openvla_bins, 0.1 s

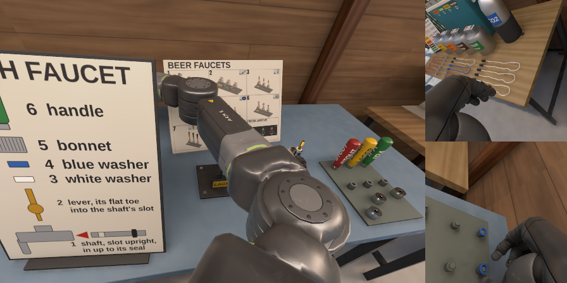R -426 -116 709, -10 60 80, -93 -35 14, 13, tips 15 27 125, 15 67 126, 6 43 74, -10 41 66, -21 39 59. L -412 230 -11, -8 74 67, 86 40 -33, 96, tips 15 12 123, 21 -106 124, 4 -106 125, -13 -107 122, -28 -104 102. Base. Head -59 39. Camera 468, 8 -74 -67

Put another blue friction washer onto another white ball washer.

127 130 130 128 128 128 35 128 128 128 128 128 128 128 128 128 128 128 128 128 128 128 128 128 128 128 128 128 255 128 128 128 128 128 128 128 128 128 128 128 128 128 128 128 128 128 128 128 128
